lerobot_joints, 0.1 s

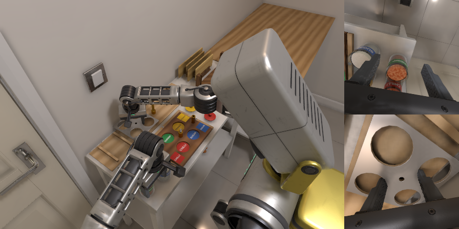R joints 87 -7 -96 23 -98 82 -104, 633 -72 25, 15 -15 -98, 71 71 0, 55. L joints 86 43 -74 125 95 -103 83, 338 135 114, 0 0 -100, -1 100 0, 76. Torso joints 368. Base. Camera 92 358 777, 42 -55 -72, -80 -59 -2
{"right_j1.pos": 86.9, "right_j2.pos": -6.8, "right_j3.pos": -95.7, "right_j4.pos": 23.1, "right_j5.pos": -98.2, "right_j6.pos": 82.0, "right_j7.pos": -103.9, "right_grip.pos": 50, "left_j1.pos": 85.6, "left_j2.pos": 42.9, "left_j3.pos": -73.9, "left_j4.pos": 125.3, "left_j5.pos": 94.8, "left_j6.pos": -102.5, "left_j7.pos": 83.0, "left_grip.pos": 69, "t1.pos": 367.6, "forward.pos": 0.0, "left.pos": 0.0, "turn_left.pos": 0.0}

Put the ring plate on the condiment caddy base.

{"right_j1.pos": 89.3, "right_j2.pos": -0.2, "right_j3.pos": -95.6, "right_j4.pos": 37.4, "right_j5.pos": -98.1, "right_j6.pos": 84.5, "right_j7.pos": -96.6, "right_grip.pos": 41, "left_j1.pos": 85.6, "left_j2.pos": 42.9, "left_j3.pos": -73.9, "left_j4.pos": 125.3, "left_j5.pos": 94.8, "left_j6.pos": -102.6, "left_j7.pos": 83.0, "left_grip.pos": 69, "t1.pos": 367.7, "forward.pos": -0.1, "left.pos": 0.0, "turn_left.pos": 0.0}
